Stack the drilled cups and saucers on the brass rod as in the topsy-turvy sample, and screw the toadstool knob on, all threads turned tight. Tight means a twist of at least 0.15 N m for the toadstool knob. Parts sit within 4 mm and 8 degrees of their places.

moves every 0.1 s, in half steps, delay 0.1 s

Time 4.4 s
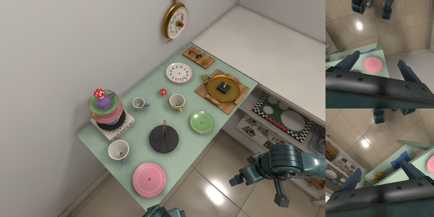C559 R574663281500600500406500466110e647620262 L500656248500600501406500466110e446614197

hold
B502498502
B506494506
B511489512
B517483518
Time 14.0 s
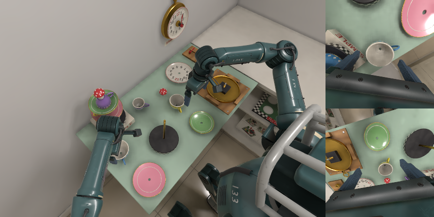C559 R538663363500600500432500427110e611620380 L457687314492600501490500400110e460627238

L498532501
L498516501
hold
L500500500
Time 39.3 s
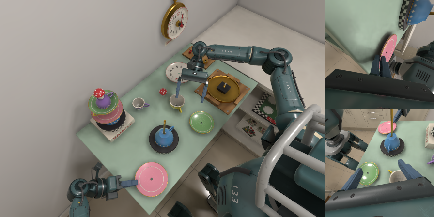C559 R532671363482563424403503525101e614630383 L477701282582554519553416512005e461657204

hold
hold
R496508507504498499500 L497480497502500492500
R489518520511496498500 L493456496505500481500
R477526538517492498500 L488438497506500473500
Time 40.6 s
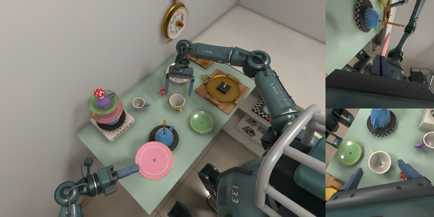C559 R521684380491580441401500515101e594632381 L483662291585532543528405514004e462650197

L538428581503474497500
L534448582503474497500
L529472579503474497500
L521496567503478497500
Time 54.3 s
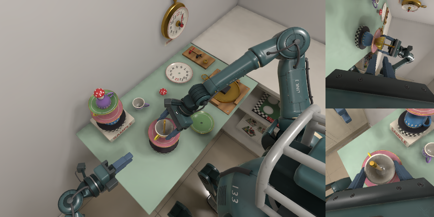C559 R504673328444579475460501592074e597594364 L475664299568527568519404519019e464651191

R500500500
hold
hold
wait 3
R500500500500500500518
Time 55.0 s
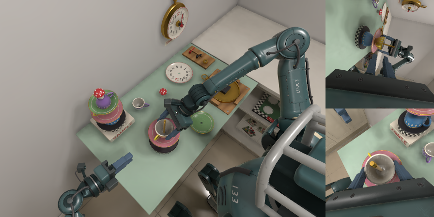C559 R504673328444579476460501592074e597594364 L475665299568527568519404519019e464651191

R502500500
hold
hold
hold
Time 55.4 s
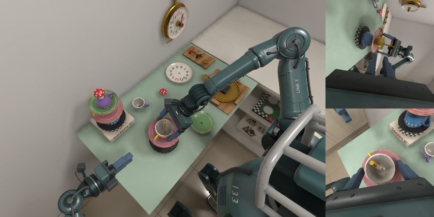C559 R504673328444579476460501592092e597594364 L475664299568527568519404519019e464651191

hold
R513482505
R526464512
R535458517497500495500
R539468519494500490497
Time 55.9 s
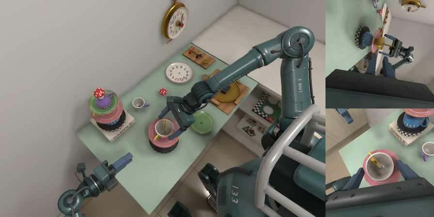C559 R507670330444579476461500592092e602594365 L475665299568527568519404519019e464651191

R541490526486500482500
R544510533479498475484
R546522542476496472500
R548524548478498472477
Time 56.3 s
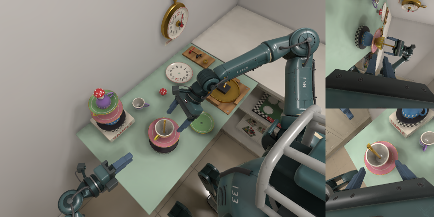C559 R515667335454583468461514591081e611601371 L475664299568527568519404519019e464651191

R551526555478498472500
R554528558478498472478
R555530562478498472500
R553532562478498472477
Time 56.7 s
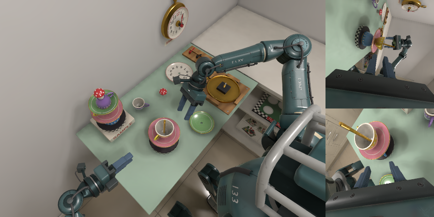C559 R526672346472584453464537586049e615611377 L475665299568527568519404519019e464651191

R552536560478496470500
R550540557478496470484e490546516
R549542553478498472500
R547546546478498472500e480550514
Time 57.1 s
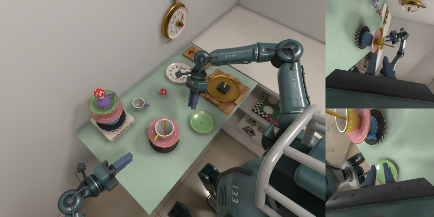C559 R537679359490578439473557577018e615620380 L475664299568527568519404519019e464651191

R539548536478498472500e473546510
R533550526480498473500e467546509
R523544514483498477500e468536505
R517534506488498483500
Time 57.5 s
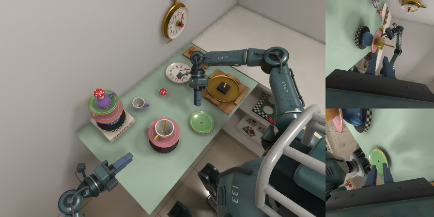C559 R546689367506568426485573566018e610630383 L475665299568527568519404519019e464651191

R508518502494498490500
R502506500
hold
hold
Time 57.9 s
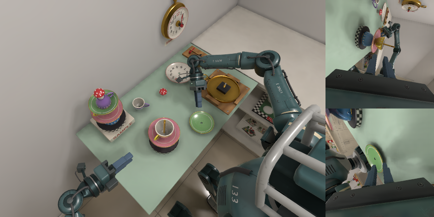C559 R548694368512562423490578561018e606634383 L475664299568527568519404519019e464651191

R501512494
R505524489
R506528485
R506524485
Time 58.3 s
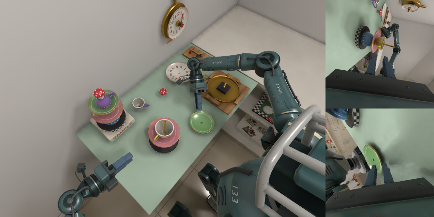C559 R548697367512562423490578562018e607634383 L475664299568527568519404519019e464651191

R504514482
R504506482
R505506479
R503506478
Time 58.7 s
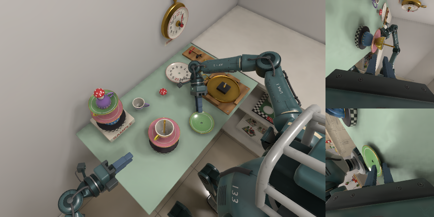C559 R549699364512563423490578562018e608635383 L475665299568527568519404519019e464651191

hold
R503506488498500500482
R502506492
hold
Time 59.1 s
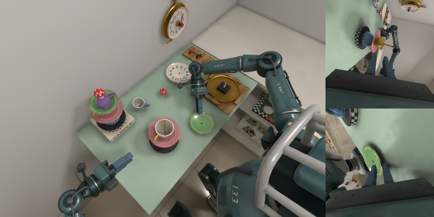C559 R549699362512563423490578562013e609635383 L475665299568527568519404519019e464651191

hold
hold
hold
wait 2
R499474506498500500500
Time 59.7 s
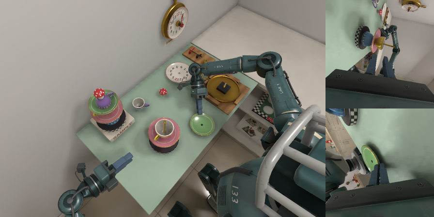C559 R550700361512562422490579561004e609635383 L475664299568527568519404519019e464651191

R498448510492500498500
R497430512490500500500e500480498
R494424509490504500500e503474497
R480414497492514500500e509468496
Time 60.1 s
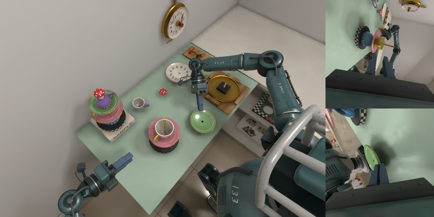C559 R549691363512559420491581558004e610633383 L475664299568527568519404519019e464651191

R467406484494522501500
R453402472494524501500
R442404466496524499500
R433410461496522499500
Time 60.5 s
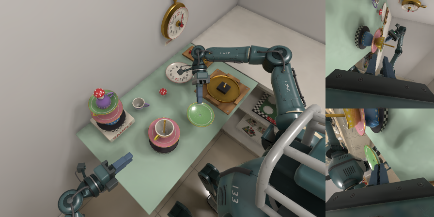C559 R543671360501555416498584555004e612626382 L475664299568527568519404519019e464651191

R430414459496522501500e482460488
R426422456496524501500
R423430453496524501500
R422448455496524501500
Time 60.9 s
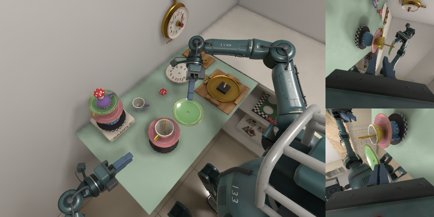C559 R528653351487553416508585552004e609618379 L475665299568527568519404519019e464651191

R428466458496526501500
R442490466496524501500
R459508474498518501500
R478512489498510501500
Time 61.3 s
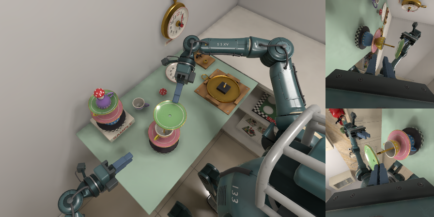C559 R513645342472551419517586548004e604615378 L475664299568527568519404519019e464651191

hold
R500500502
R500500500
hold
